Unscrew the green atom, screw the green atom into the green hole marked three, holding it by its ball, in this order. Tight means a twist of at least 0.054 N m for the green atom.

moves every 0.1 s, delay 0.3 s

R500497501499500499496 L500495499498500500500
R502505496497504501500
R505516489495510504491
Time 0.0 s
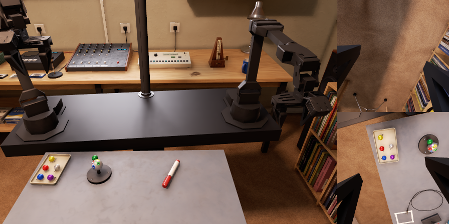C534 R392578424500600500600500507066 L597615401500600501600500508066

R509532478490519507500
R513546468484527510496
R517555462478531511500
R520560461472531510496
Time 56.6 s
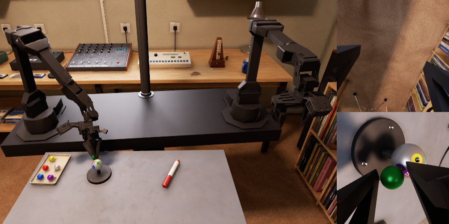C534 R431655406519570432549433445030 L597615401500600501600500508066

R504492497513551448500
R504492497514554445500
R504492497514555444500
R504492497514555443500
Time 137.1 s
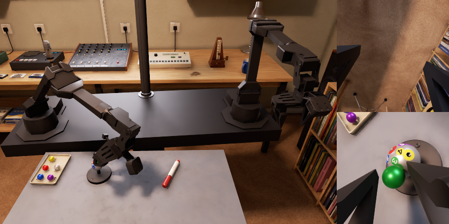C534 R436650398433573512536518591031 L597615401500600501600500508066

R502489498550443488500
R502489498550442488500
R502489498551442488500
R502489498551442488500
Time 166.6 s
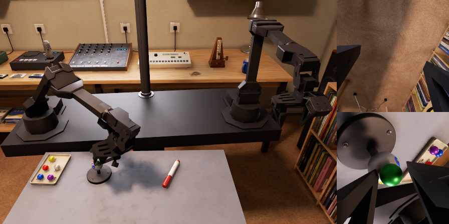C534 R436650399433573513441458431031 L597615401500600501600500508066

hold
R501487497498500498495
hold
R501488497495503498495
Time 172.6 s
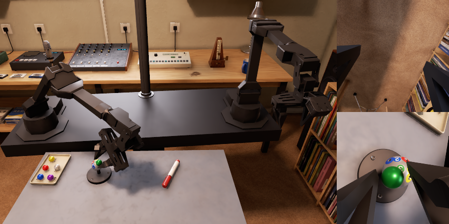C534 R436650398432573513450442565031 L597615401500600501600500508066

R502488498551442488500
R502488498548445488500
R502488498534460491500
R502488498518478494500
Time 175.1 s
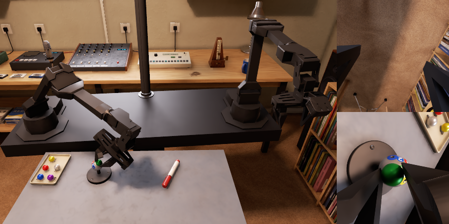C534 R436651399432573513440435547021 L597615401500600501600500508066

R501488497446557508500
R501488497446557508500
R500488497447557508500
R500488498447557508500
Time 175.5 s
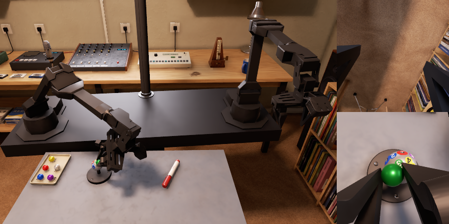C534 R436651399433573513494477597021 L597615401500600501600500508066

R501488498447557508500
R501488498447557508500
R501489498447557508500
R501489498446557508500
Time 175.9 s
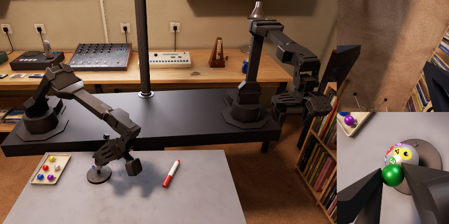C534 R436651399432573513552535578021 L597615401500600501600500508066

R501489498446557508500
R501489498446557508500
R501489498447557508500
R501489498447557508500
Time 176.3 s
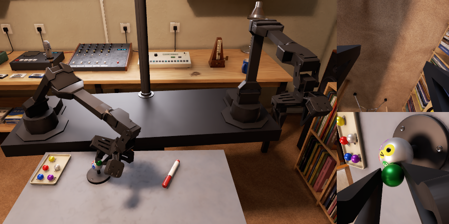C534 R436651399432573513573568503021 L597615401500600501600500508066

R501489498446557508500
R501489498446557508500
R501489498448555507500
R501489498458545505500
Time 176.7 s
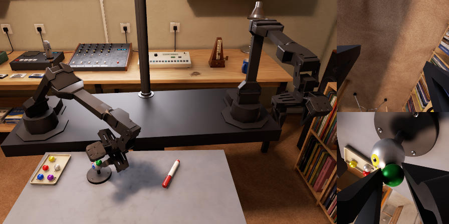C534 R436651399432572513542552426021 L597615401500600501600500508066

R501489498469532503510
R501489498482518501500
hold
hold
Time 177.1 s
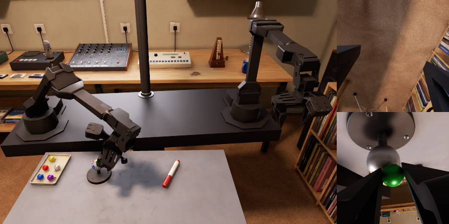C534 R436651399432572513484502401021 L597615401500600501600500508066

R501489498500498497500
R501489498514483495500
R501489498531465492500
R501489498543451489500
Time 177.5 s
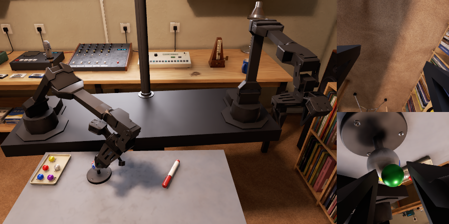C534 R436651399432572513469488406031 L597615401500600501600500508066

R501489498549444488500
R501489498551443488500
R501489498551442488500
R501489498551443488500
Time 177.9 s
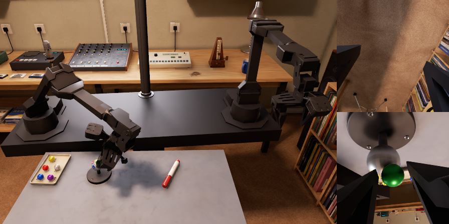C534 R436651399432572513498516401031 L597615401500600501600500508066

R501489498551442488500
R501489498551443488500
R501489498551442488500
R501489498551443488500
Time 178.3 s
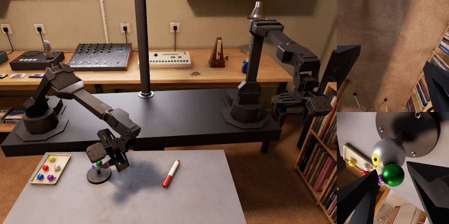C534 R436651399432572513556562445031 L597615401500600501600500508066

R501489498551443488500
R501489498551443488500
R501489498551442488500
R501489498551442488500
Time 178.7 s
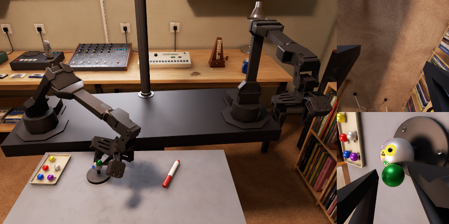C534 R436651399432572513572562530031 L597615401500600501600500508066

R501489498551442488500
R501489498551443488500
R501489498551443488500
R501489498551443488500
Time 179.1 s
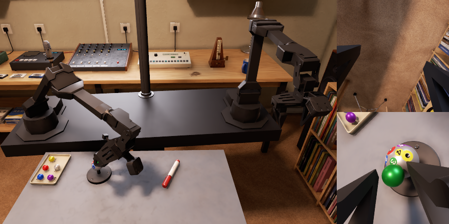C534 R436651399432572513535516592031 L597615401500600501600500508066

R501489498551443488500
R501489498551442488500
R501489498551442488500
R501489498551442488500
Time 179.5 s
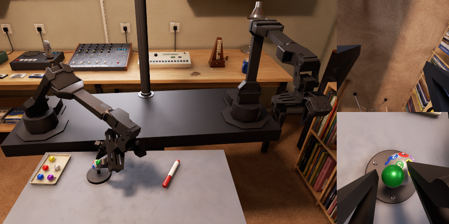C534 R436651399432572513472458586031 L597615401500600501600500508066

R501489498551442488500
R501489498551442488500
R501489498549445488500
R502489498535461491500
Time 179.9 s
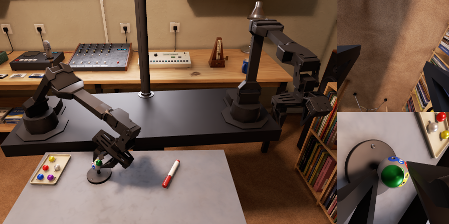C534 R436651399432572513429431516031 L597615401500600501600500508066

R502490498519478494500
hold
hold
R501490498499500497481
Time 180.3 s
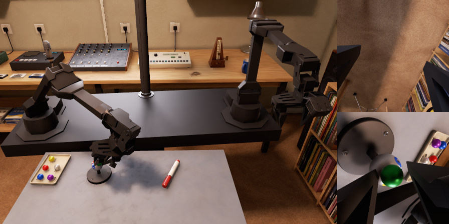C534 R436651399432572513437452439031 L597615401500600501600500508066

hold
hold
R501489498498500498500
R501489498496503498500
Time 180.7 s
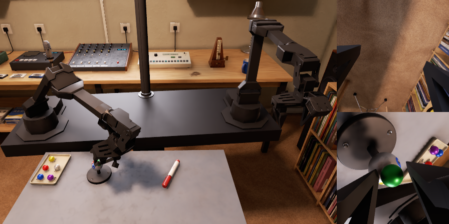C534 R436651399432572513441457431021 L597615401500600501600500508066

R501489498482518501500
R501488498466535504500
R502488497453549507500
R502488497448554508500
R502488497446556508500
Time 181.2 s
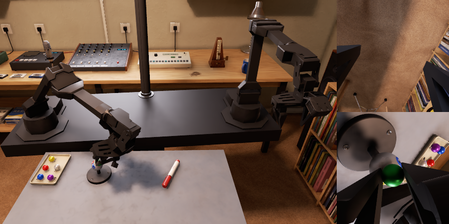C534 R436651399432572513436451441021 L597615401500600501600500508066

R501488497446556508500
R501488497446557508500
R501488497446557508500
R501488497446557508500
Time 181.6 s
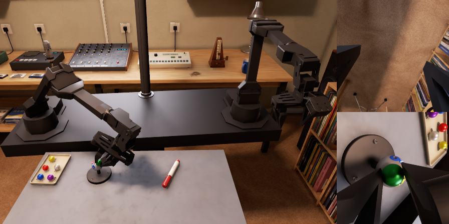C534 R436651399432572513430431517021 L597615401500600501600500508066

R501488497446557508500
R501488498446557508500
R501487498446557508500
R501487498446557508500
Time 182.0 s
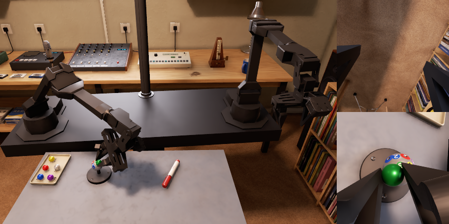C534 R436651399432573513471458586021 L597615401500600501600500508066

R502487498447556508500
R501487498446556508500
R501487498446556508500
R501488498446557508500
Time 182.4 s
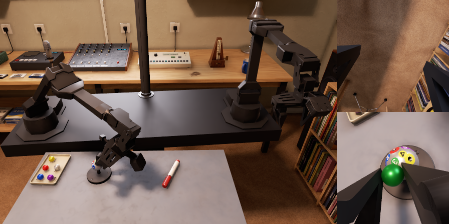C534 R436651399432572513534515593021 L597615401500600501600500508066

R502487498445557508500
R501488498445558508500
R501488497445558508500
R501488497445558508500
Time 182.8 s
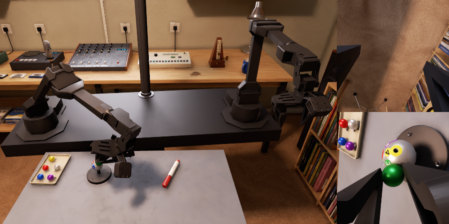C534 R436651399432572513571561535021 L597615401500600501600500508066

R500488496445558508500
R500488495445558508500
R499487495445558508500
R499487495445558509500
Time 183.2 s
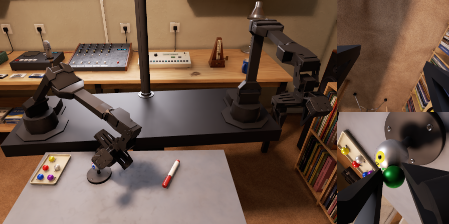C534 R436651399432572513560564452021 L597615401500600501600500508066

R498486496447556508500
R499486497457546507500
R500487498469533504500
R500488498482519501500
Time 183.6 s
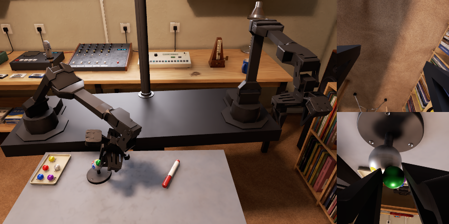C534 R436651399432573512506521403021 L597615401500600501600500508066

R501488498490510499500
hold
hold
R501489497497502498512
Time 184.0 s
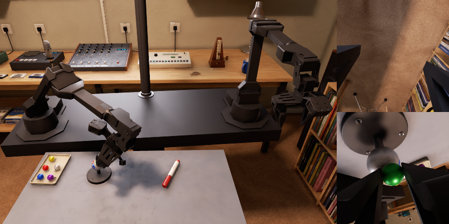C534 R436650399432572512472490405021 L597615401500600501600500508066

hold
hold
hold
R503488498499500498500
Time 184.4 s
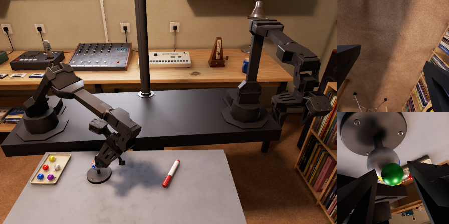C534 R436650399432572512470488405033 L597615401500600501600500508066

R506488498500498499500
R512483498501497499508
R519476498
R520471500500499499518
R515474501
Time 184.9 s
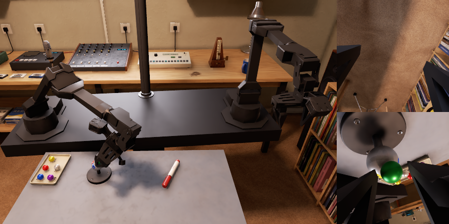C534 R436649398432572512470488405032 L597615401500600501600500508066

R509481501
hold
hold
hold
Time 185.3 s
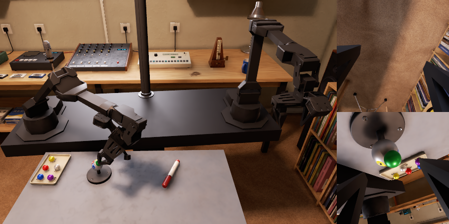C534 R441643398432572512471489405055 L597615401500600501600500508066

hold
R502477498496500494511
R503460497493499490500
R503447496490499486500
R503437496489499483500
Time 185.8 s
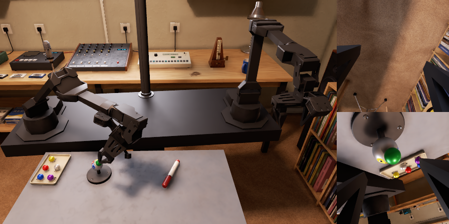C534 R442642398432572513471489405055 L597615401500600501600500508066

R501441498490499484500
R500451499491499487500
R499463500
hold
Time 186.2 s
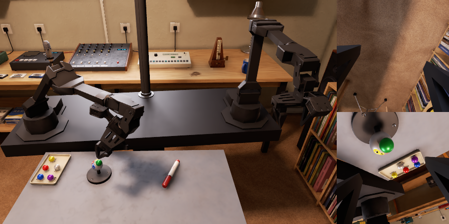C534 R442634397439579508471486405066 L597615401500600501600500508066

hold
hold
hold
hold
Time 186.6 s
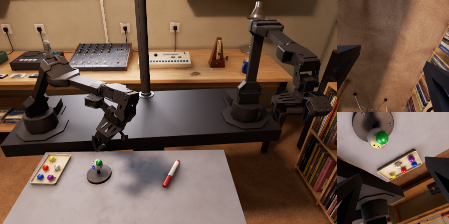C534 R442628397443582504471484406066 L597615401500600501600500508066

hold
hold
hold
hold
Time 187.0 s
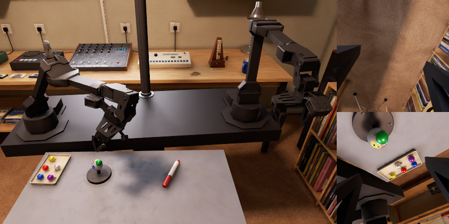C534 R442628397443582504471484406066 L597615401500600501600500508066

hold
hold
hold
hold
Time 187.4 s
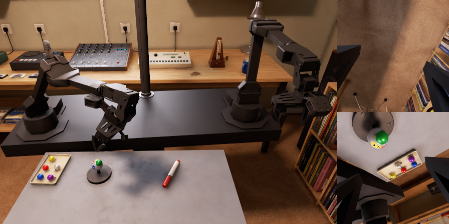C534 R442628397443582504471484406066 L597615401500600501600500508066

done
